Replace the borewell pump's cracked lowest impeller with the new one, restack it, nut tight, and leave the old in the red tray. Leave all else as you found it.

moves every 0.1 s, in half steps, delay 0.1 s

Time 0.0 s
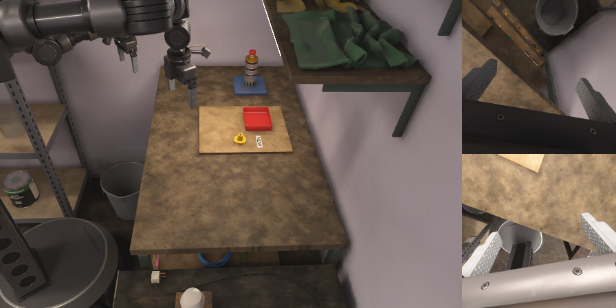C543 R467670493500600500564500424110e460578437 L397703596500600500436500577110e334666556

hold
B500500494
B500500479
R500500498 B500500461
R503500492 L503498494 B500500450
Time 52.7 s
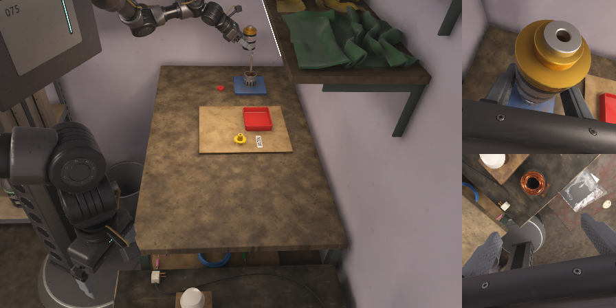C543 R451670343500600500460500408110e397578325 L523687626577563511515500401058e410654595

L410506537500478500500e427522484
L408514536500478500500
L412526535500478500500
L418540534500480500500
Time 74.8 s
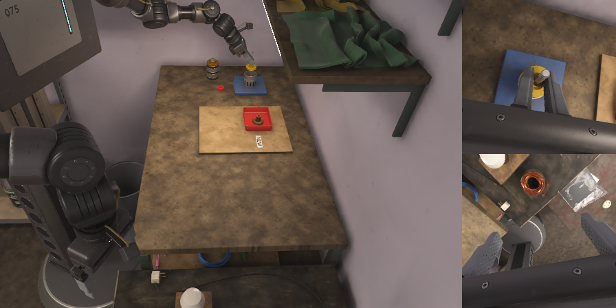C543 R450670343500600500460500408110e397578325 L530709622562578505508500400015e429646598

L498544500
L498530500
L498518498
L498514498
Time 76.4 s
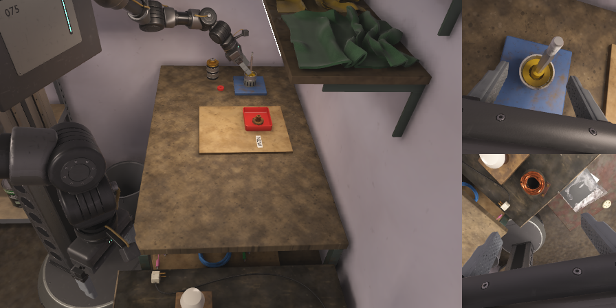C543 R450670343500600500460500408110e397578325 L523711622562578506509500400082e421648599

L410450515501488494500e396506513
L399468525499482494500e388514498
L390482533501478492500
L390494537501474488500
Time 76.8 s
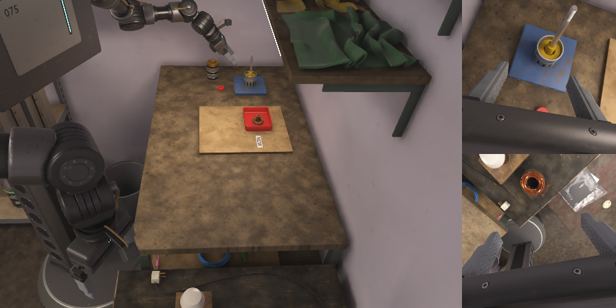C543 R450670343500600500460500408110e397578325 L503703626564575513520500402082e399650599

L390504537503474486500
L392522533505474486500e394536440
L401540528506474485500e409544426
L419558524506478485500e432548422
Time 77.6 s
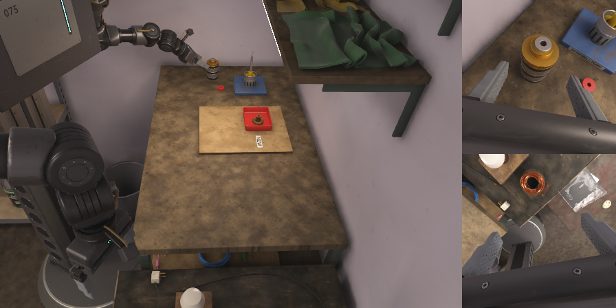C543 R450670343500600500460500408110e397578325 L475720636569563535546500411082e374664579

L512542505
L506522503
hold
hold
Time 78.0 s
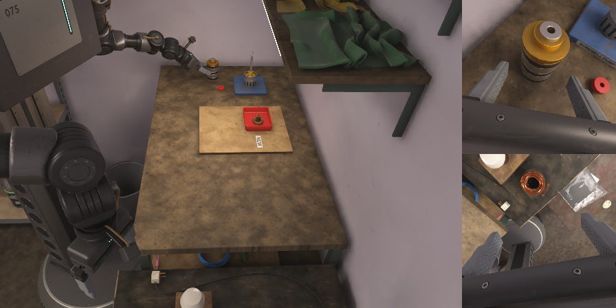C543 R450670343500600500460500408110e397578325 L476726637569563535546500411082e377665579

hold
hold
L506508505500500500488
L513516509
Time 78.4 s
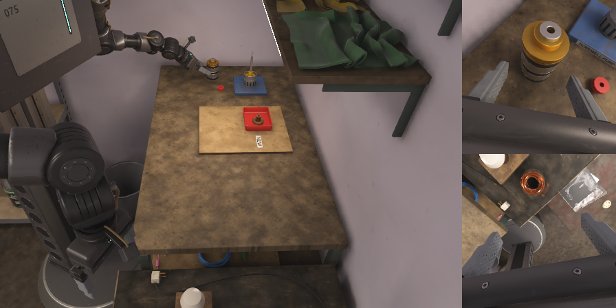C543 R450670343500600500460500408110e397578325 L477726637569563535546500411082e378665579

L525528515
L534536518e554512504
L533536516
L525528513
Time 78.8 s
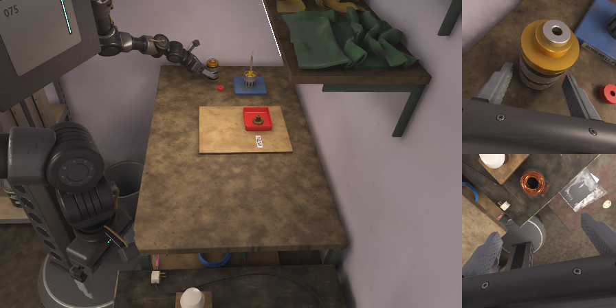C543 R450670343500600500460500408110e397578325 L482733641569563535546500411070e387667580

L517520510
L513510507
L506506505
hold
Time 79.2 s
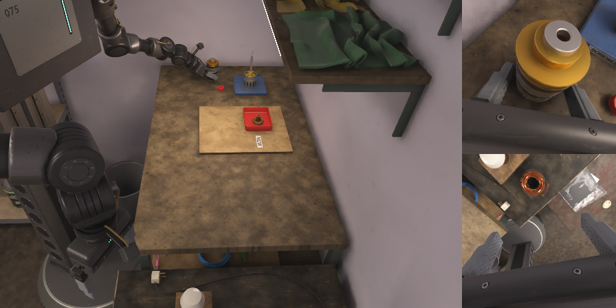C543 R450670343500600500460500408110e397578325 L485736642569563535546500411070e392667581

L500500500
hold
hold
L500500498500500500460
L500498498500500500460
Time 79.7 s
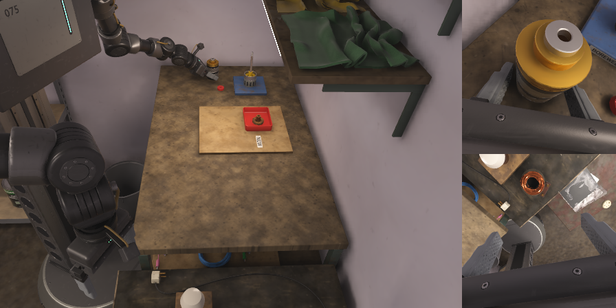C543 R450670343500600500460500408110e397578325 L485736642569563535546500411070e392667581

L502498498500500498460
L500500500500500500460
L500500500500500500490
L500500500500500500490
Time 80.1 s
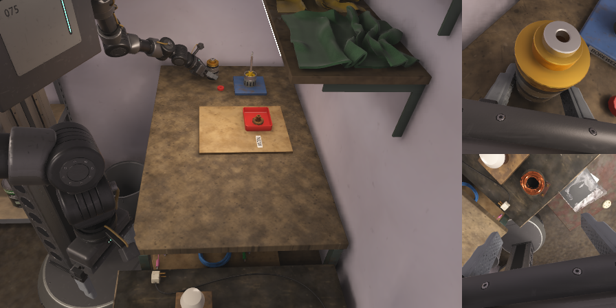C543 R450670343500600500460500408110e397578325 L485736642569563535546500411058e392667581

L500492500500500500490
L500482500
L502462500
L504444498
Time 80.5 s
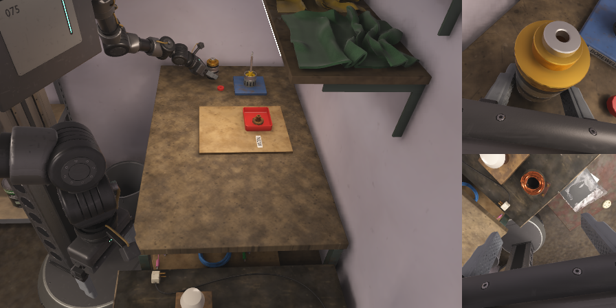C543 R451670343500600500460500408110e397578325 L486733642569564535546500411058e390666582

L507420495502502498500e475486509
L511408493500504498500e476482514
L515400494500504498500e480478522
L515400494500504498500e483476526
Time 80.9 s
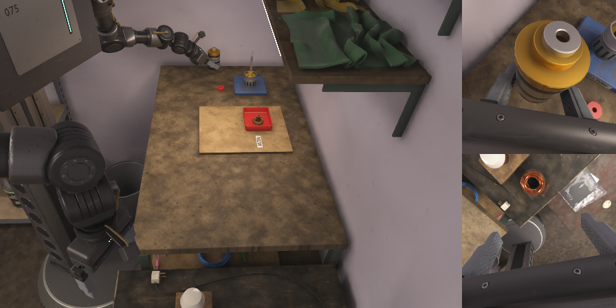C543 R450670343500600500460500408110e397578325 L488717641569563534544500410058e386663585

L519400492500506498500
L523402490500506498500
L534408483500508500500
L549416477500512500500
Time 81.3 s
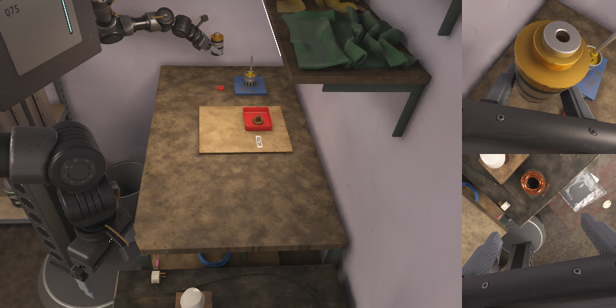C543 R450670343500600500460500408110e397578325 L492698639571563531541500409058e385657592

L563428473502516500500e545474535
L574444468500520498500
L582462464500522498500
L587474461500522498500
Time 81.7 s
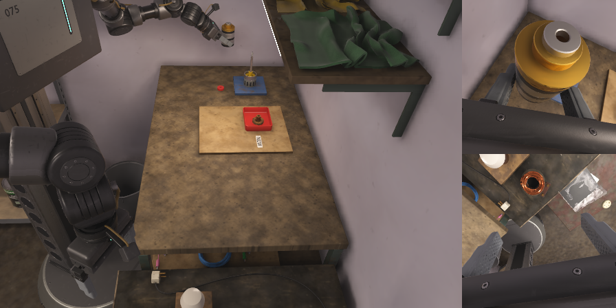C543 R450670343500600500460500408110e397578325 L507687633574563522528500404058e396651598

L587482459500522500500e577484514
L585488461500522498500
L576490464500520498500
L561494470500516498500
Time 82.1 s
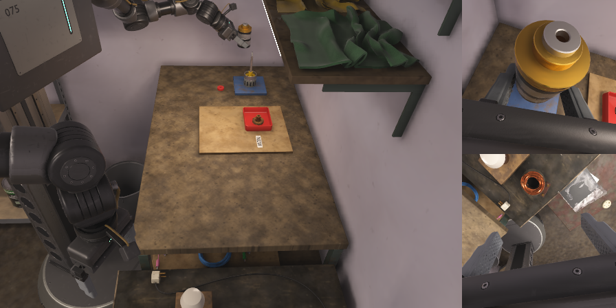C543 R451670343500600500460500408110e397578325 L525685625577563510513500401058e411648601

L541502478500512498500
L521514488
L507518495
L500516498500500500500
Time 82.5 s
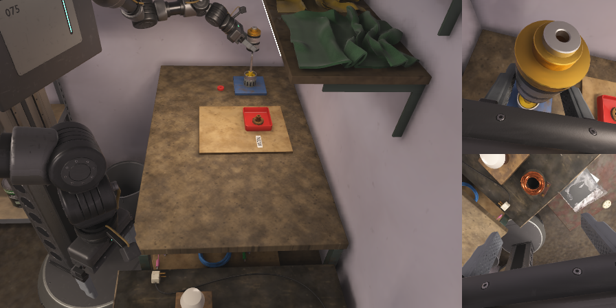C543 R451670343500600500460500408110e397578325 L531688622577563506508500400058e417647601

L496508498
hold
hold
hold
L498494500500500498500
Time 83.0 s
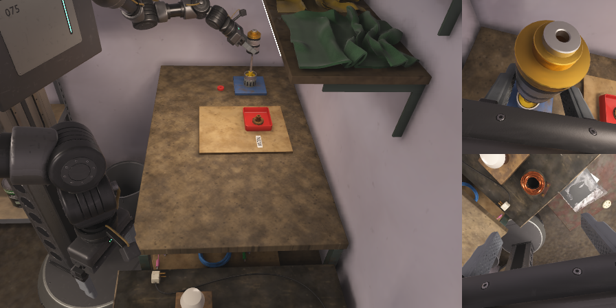C543 R450670343500600500460500408110e397578325 L531690622577563506508500400058e417647600

hold
L498498498
L498504498
L496512498
L496514498
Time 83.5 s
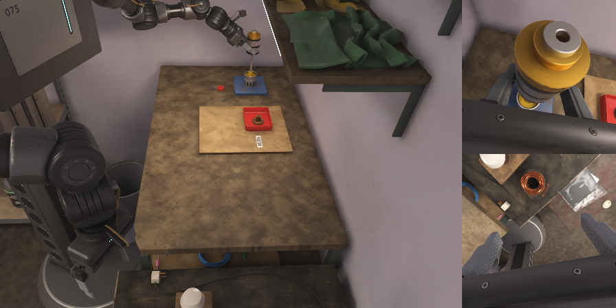C543 R450670343500600500460500408110e397578325 L531691622577563506508500400058e417648600

L496514498
L498508500
L498504500
hold
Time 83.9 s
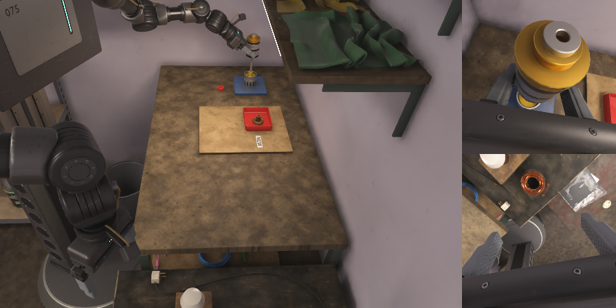C543 R450670343500600500460500408110e397578325 L531694622577563506508500400058e417649599

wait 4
L496494498
hold
L496494498
hold
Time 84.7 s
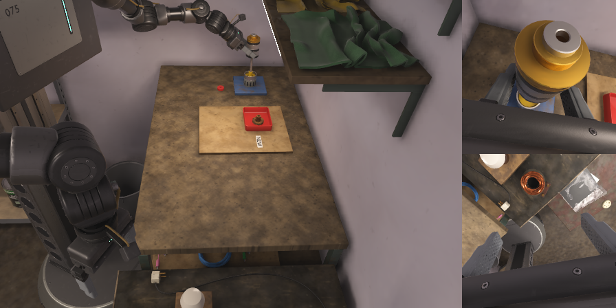C543 R450670343500600500460500408110e397578325 L531694622577563506508500400058e417649599

hold
L498500500
L498508500
L498518498e503512490
L498522498e505514488
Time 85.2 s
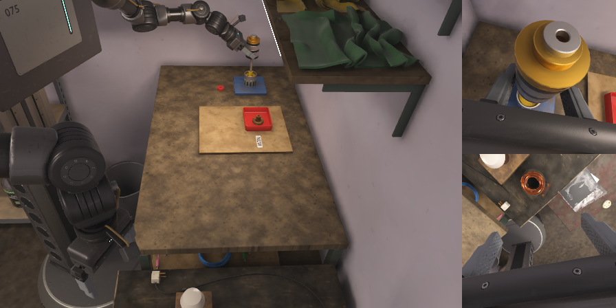C543 R450670343500600500460500408110e397578325 L531697622577563506508500400058e418650598

L498520498
L498514500
L498510500
L498506498
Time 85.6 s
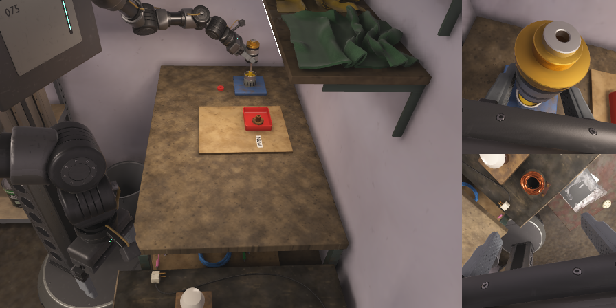C543 R451670343500600500460500408110e397578325 L531701622577563506508500400058e418651597

hold
L498496500
hold
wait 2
L498502498
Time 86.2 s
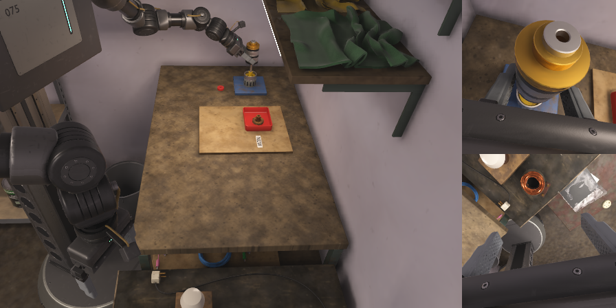C543 R450670343500600500460500408110e397578325 L531702622577563506508500400058e418652597

L498510498
L498520498
L498526498
L498528500
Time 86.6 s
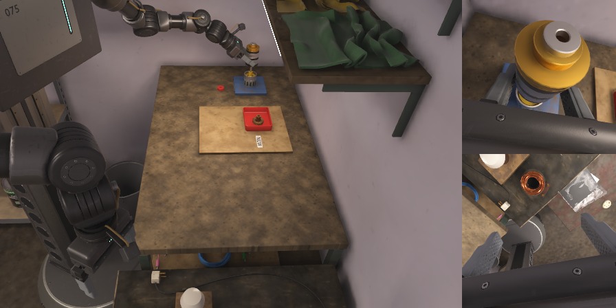C543 R450670343500600500460500408110e397578325 L531706622577563506508500400058e419653595

L498526500
L496518498
L496512498
hold
